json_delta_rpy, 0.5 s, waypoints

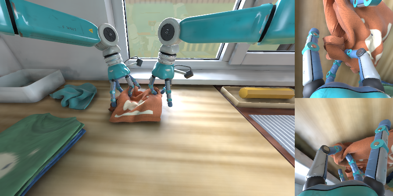R 539 -47 35, 3 13 -99, -35 93 11, 18, tips 0 -16 123, 92 0 112, 0 15 123, -94 0 110. L 530 82 28, -18 -29 -94, -50 -80 34, 5, tips 0 11 121, 77 0 122, 0 -7 119, -76 0 122. Base. Head 0 35. Camera 165 0 268, 82 0 -58, 0 -100 0

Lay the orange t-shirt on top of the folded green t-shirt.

{"right": {"position": {"x": 2.4, "y": -5.7, "z": 3.4}, "rotation": {"roll": -1.8, "pitch": 1.9, "yaw": 1.0}, "grip": 0.29, "thumb": {"thumb_x": 0.0, "thumb_y": -7.5, "thumb_z": 0.0}, "index": {"index_x": 3.6, "index_y": 0.0, "index_z": -3.8}, "middle": {"middle_x": 0.0, "middle_y": 8.8, "middle_z": 0.0}, "ring": {"ring_x": -2.5, "ring_y": 0.0, "ring_z": -2.2}}, "left": {"position": {"x": 0.0, "y": 0.0, "z": -0.3}, "grip": 0.00, "thumb": {"thumb_x": 0.0, "thumb_y": -16.5, "thumb_z": -11.5}, "index": {"index_x": 0.4, "index_y": 0.0, "index_z": -0.2}, "middle": {"middle_x": 0.0, "middle_y": 20.8, "middle_z": -15.1}, "ring": {"ring_x": -0.2, "ring_y": 0.0, "ring_z": -0.3}}, "base": {"forward": 0.1, "left": 0.0, "turn_left": 0.0}, "head": {"pan": 0.0, "tilt": 0.1}}
